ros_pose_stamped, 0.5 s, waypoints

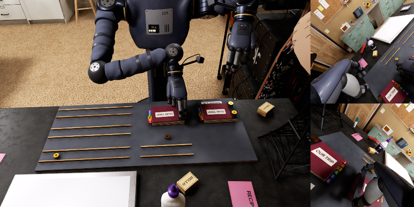R 480 68 818, 3 0 -100, 100 6 3, 85, tips 14 -3 124, 23 97 125, 6 97 125, -10 43 56, -22 42 51. L 528 221 1048, 0 0 -100, -97 25 0, 26, tips 15 -26 124, 24 -67 125, 7 -67 125, -10 -41 66, -21 -39 60. Base. Camera 1180 -25 1491, -74 -1 -68, 2 100 -4
right_pose: {position: {x: 0.4800, y: 0.0683, z: 0.8177}, orientation: {x: 0.685, y: 0.728, z: 0.008, w: 0.012}}
right_gripper: {position: 0.0853}
right_thumb: {thumb_x: 0.0139, thumb_y: -0.0030, thumb_z: 0.1242}
right_index: {index_x: 0.0234, index_y: 0.0973, index_z: 0.1253}
right_middle: {middle_x: 0.0061, middle_y: 0.0973, middle_z: 0.1255}
right_ring: {ring_x: -0.0099, ring_y: 0.0428, ring_z: 0.0557}
right_little: {little_x: -0.0220, little_y: 0.0421, little_z: 0.0507}
left_pose: {position: {x: 0.5284, y: 0.2210, z: 1.0482}, orientation: {x: 0.612, y: -0.791, z: -0.001, w: 0.000}}
left_gripper: {position: 0.0256}
left_thumb: {thumb_x: 0.0150, thumb_y: -0.0264, thumb_z: 0.1243}
left_index: {index_x: 0.0237, index_y: -0.0671, index_z: 0.1255}
left_middle: {middle_x: 0.0068, middle_y: -0.0668, middle_z: 0.1254}
left_ring: {ring_x: -0.0097, ring_y: -0.0405, ring_z: 0.0661}
left_little: {little_x: -0.0211, little_y: -0.0386, little_z: 0.0599}
base: {forward: 0.0000, left: 0.0000, turn_left: 0.000}

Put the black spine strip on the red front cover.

right_pose: {position: {x: 0.4804, y: 0.0676, z: 0.8056}, orientation: {x: 0.686, y: 0.727, z: 0.007, w: 0.011}}
right_gripper: {position: 0.0708}
right_thumb: {thumb_x: 0.0139, thumb_y: 0.0100, thumb_z: 0.1253}
right_index: {index_x: 0.0236, index_y: 0.0911, index_z: 0.1263}
right_middle: {middle_x: 0.0060, middle_y: 0.0908, middle_z: 0.1256}
right_ring: {ring_x: -0.0102, ring_y: 0.0421, ring_z: 0.0560}
right_little: {little_x: -0.0216, little_y: 0.0422, little_z: 0.0507}
left_pose: {position: {x: 0.5283, y: 0.2205, z: 1.0484}, orientation: {x: 0.612, y: -0.791, z: -0.001, w: 0.000}}
left_gripper: {position: 0.0257}
left_thumb: {thumb_x: 0.0152, thumb_y: -0.0265, thumb_z: 0.1243}
left_index: {index_x: 0.0237, index_y: -0.0676, index_z: 0.1255}
left_middle: {middle_x: 0.0067, middle_y: -0.0667, middle_z: 0.1253}
left_ring: {ring_x: -0.0097, ring_y: -0.0406, ring_z: 0.0661}
left_little: {little_x: -0.0208, little_y: -0.0386, little_z: 0.0599}
base: {forward: -0.0001, left: 0.0000, turn_left: 0.000}
